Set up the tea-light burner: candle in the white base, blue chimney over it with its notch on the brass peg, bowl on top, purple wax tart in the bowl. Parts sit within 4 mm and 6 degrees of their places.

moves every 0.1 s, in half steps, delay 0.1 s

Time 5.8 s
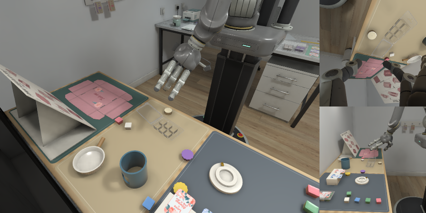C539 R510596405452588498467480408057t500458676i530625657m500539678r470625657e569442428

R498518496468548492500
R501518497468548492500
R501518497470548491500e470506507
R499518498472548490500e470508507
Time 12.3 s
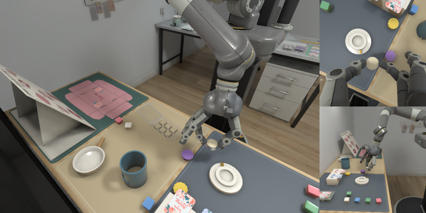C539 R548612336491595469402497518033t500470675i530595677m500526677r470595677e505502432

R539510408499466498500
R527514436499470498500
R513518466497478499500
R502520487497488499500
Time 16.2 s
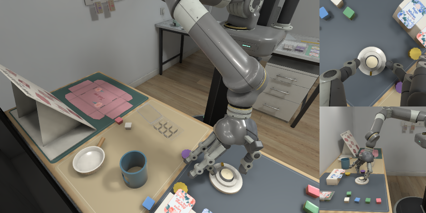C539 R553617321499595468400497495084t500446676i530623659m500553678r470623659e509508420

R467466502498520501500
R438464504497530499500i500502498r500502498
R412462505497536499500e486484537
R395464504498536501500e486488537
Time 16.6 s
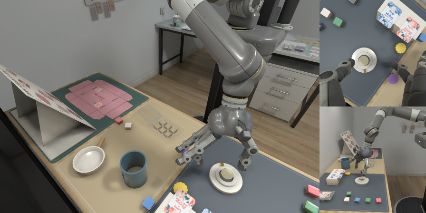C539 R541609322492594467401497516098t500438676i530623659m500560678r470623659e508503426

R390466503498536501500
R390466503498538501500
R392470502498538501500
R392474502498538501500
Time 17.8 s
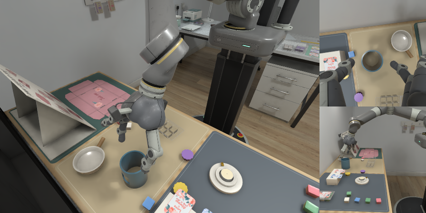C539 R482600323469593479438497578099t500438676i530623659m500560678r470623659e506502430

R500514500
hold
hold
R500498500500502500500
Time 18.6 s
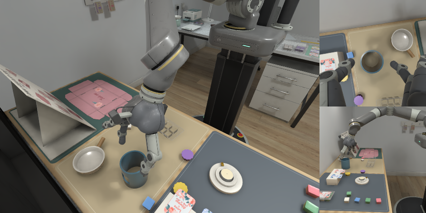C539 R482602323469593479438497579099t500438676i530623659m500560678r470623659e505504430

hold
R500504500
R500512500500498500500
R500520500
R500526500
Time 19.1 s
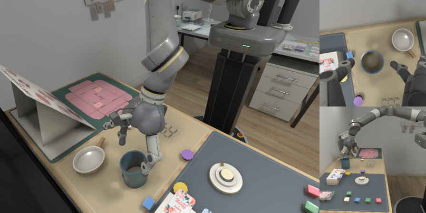C539 R482604323469593479438497578099t500438676i530623659m500560678r470623659e505505430

R500526500t500501500m500499500
R500526500
R500524500t500503500i500502498m500498500r500502498
R500524500t500507500i500500499m500490500r500499500
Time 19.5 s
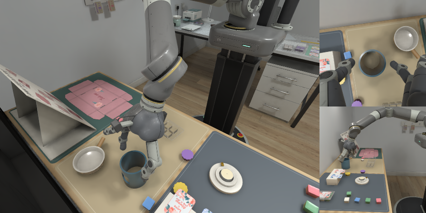C539 R482610323469593479438497578097t500439676i530623659m500559678r470623659e505508429

R500520500t500504500i500502498m500495500r500502498
R500514500t500503500m500495500
R500508500m500495500
Rt500502500
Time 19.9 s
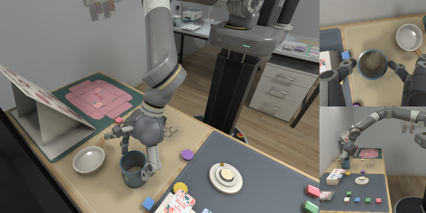C539 R482613323469593479438497578086t500443676i530621660m500552678r470621660e505510428

Rt500503500m500495500
Rt500505500m500495500
Rt500505500m500499500
Rt500505500m500501500
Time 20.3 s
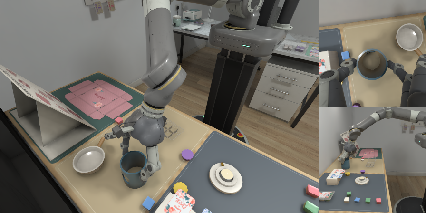C539 R482613323469593479438497578079t500447676i530622660m500549678r470622660e505510428

Rt500503500m500495500
Rt500508499i500499500m500485498r500499500
Rt500513499i500496503m500476496r500496503
Rt500515499i500493505m500475496r500493506
Rt500516498i500494504m500475495r500494504
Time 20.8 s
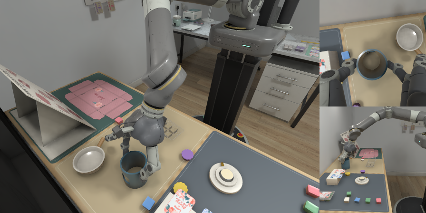C539 R482613323469593479438497578075t500448676i530613666m500546678r470614666e505510428

Ri500497502r500496503
Ri500499500r500496503
Rr500494504
Rr500497502
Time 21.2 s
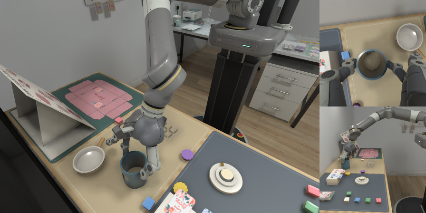C539 R482613323469593479438497578074t500448676i530604673m500546678r470609670e505510428

hold
R502498499i500505497r500499500
hold
Rr500498501
Rr500495503
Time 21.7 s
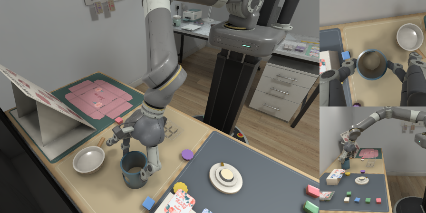C539 R482613322469593479438497578074t500448676i530606671m500546678r470606671e505510428

hold
R501486502
R501474502500498500500
R504460503500494500500e499480514
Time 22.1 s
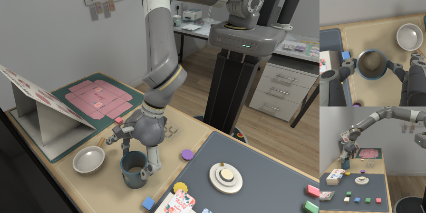C539 R482612323469593479438497578074t500448676i530608671m500546678r470602674e505509428

R511448503500490500500e498474522
R532434505500484500500
R555424509500480500500
R577428508500476500500
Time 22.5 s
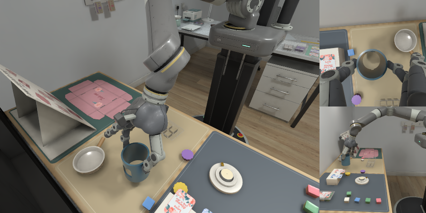C539 R487599323471592475430497572074t500448676i530608671m500546678r470601674e505499434

R592440507502474499500e508456523
R604462503502474499500
R611482499499472498500
R616498496499470498500
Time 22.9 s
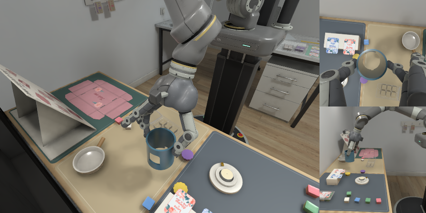C539 R505589325475592471419497559074t500448676i530608670m500546678r470601674e507493437

R614510496502472499500e507500480
R613520494502472499500
R612528492501472497500
R607534492499472498500
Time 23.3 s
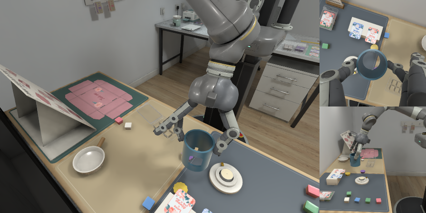C539 R533591323483593466407497537074t500448676i530608670m500546678r470601674e509492431

R600538492500474500500
R573540492500476500500e504528466
R544538497501480497500
R518532499501488497500
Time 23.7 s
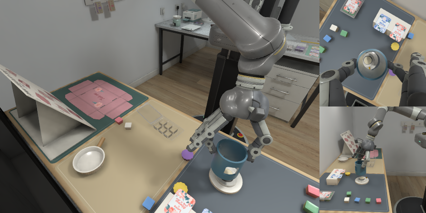C539 R552600322490593464402497519074t500448676i530608670m500546678r470601674e511497423

R504522500
R500512500
hold
hold
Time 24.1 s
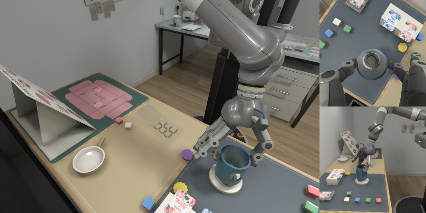C539 R554605321492593464401497516074t500448676i530608670m500546678r470601674e511499422

hold
R500500500
R500504500
R500508500500498500500
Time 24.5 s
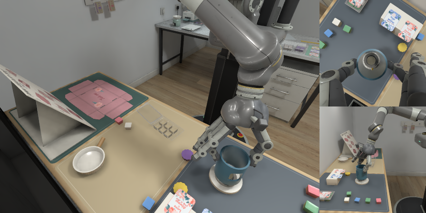C539 R553605322492593464401498516074t500448676i530608670m500546678r470601674e511499422

R500508500
R501508502
R501510502
R500512500501500502500
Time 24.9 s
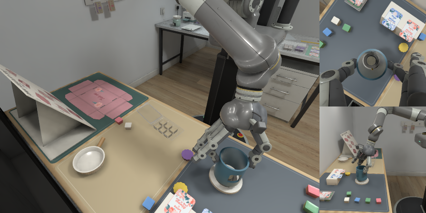C539 R554607322492593464401497515074t500448676i530608670m500546678r470601674e510501422

R500510500
R500510500
R501510502
R501506502
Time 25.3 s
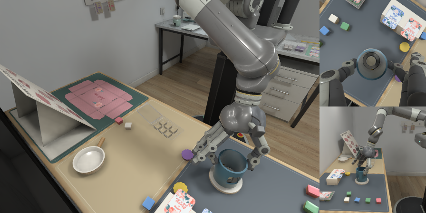C539 R553610322491593464401497515074t500448676i530608670m500546678r470601674e511502421

R500504500
hold
hold
Rm500478498
Rt500511500i500499500m500481498r500498500
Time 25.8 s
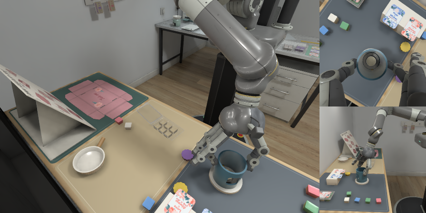C539 R553610322492593464401497515074t500448676i530608670m500546678r470601674e510502421

Rt500496505i500494503m500496502r500496502
Rt500475505i500488506m500524504r500493503
Rt500466501i500486506m500536501r500492503
R502502499t500467496m500540497
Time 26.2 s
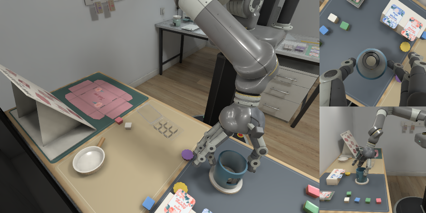C539 R553610322491593464401497515115t500428681i530596676m500566683r470594677e511502420

Rt500482496i500494502
Rt500491497
Rt500495499
Rt500497499i500498500m500499500r500498500
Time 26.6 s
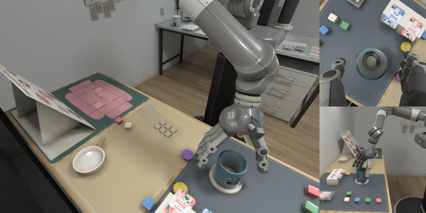C539 R554611322491593464401497515152t500411677i530591678m500590678r470591678e511502420

R500490500t500508499i500490500m500490500r500489500
R500476500t500510499i500488500m500489500r500488500
R491454500501506497500t500510499i500489500m500490499r500489500
R476434502502512495500t500508499i500496500m500492499r500496500e497470529
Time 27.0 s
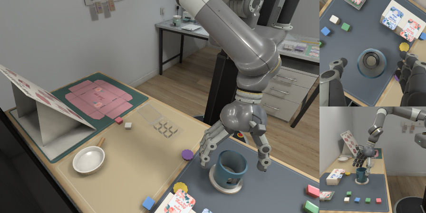C539 R553605321492593464401497517136t500419676i530578678m500578679r470578678e511499422

R444438505503516496500t500506500i500496500m500496500r500496500e491474539
R411460507504518498500t500502500i500501500m500501500r500500499e488482541
R389484510504518500500t500499501i500497500m500498500r500496500e483494541
R382502513504516500500t500501500i500497500m500498500e481506537
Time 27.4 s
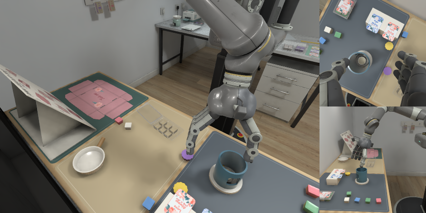C539 R536596323489594468404499529129t500423676i530576678m500575678r470575678e508495431

R383512515503514501500t500502500i500498500e481514533
R383516515503514501500t500500499r500499500e484516529
R385518514503514501500t500501500i500499500m500499500r500499500e486520524
R385520514503512501500t500507501i500496501m500495501r500496501e485524519
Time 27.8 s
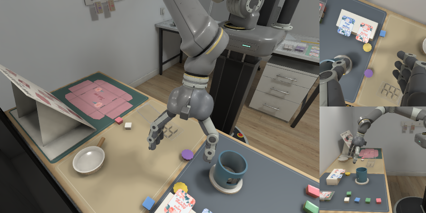C539 R510599326486595471408498539126t500424676i530574678m500573678r470572678e504499437

R385520514502512499500t500501500i500501500m500499500r500499500e486526517
R383518515502514499500i500500499m500501500r500501500e489526513
R385518514502516499500t500498499i500500499e490528507
R385516514502516499500e491532500
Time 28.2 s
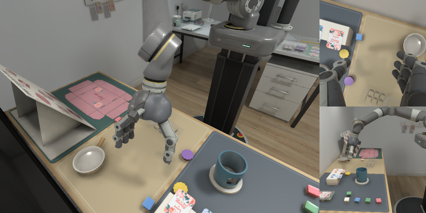C539 R484603329484595475412499548123t500425676i530573678m500572678r470572678e502505440

R385516514503514501500e494530494
R384516513503514501500e498532488
R386516512502514499500e499538482
R387518513502514499500e502542474
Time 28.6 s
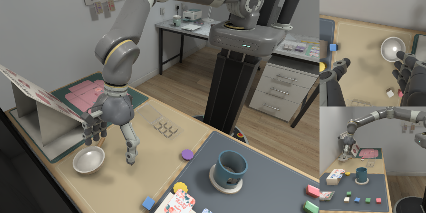C539 R459607332483596478418499557124t500425676i530572678m500572678r470572678e501513437

R400520513501514502500e504540469
R425526509501516502500e507538467
R457528505501512502500e505530472
R485526501501506502500e502522487
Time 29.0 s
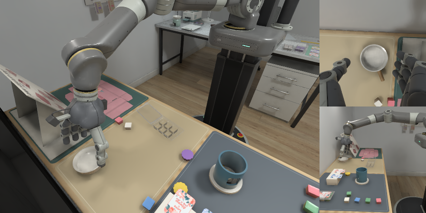C539 R441613335482597481424499565124t500425676i530572678m500572678r470572678e502522430

R499516498
hold
R502502499500500500500
R500500500
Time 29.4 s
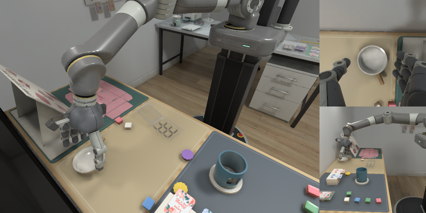C539 R441615334481597482425498566124t500425676i530572678m500572678r470572678e502523430

hold
Ri500501500r500501500
R500504500
R500512500
R500520500
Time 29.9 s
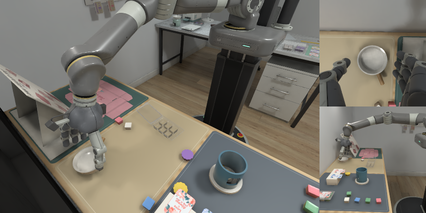C539 R441615334482597481425498566123t500425676i530573678m500572678r470573678e502524430

R499522498t500502500i500498500m500499500r500499500
R499522498m500500499
R502524499t500501500r500500499
R500522500t500504500i500496500m500496500r500496500
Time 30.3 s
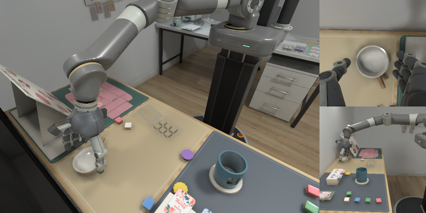C539 R441620334482597482425498566122t500427676i530571678m500572678r470572678e503527428

R500520500i500495500m500494500r500495500
R500516500i500494500m500494500r500495500
R502512499t500503500m500496500r500495500
R500506500r500497500
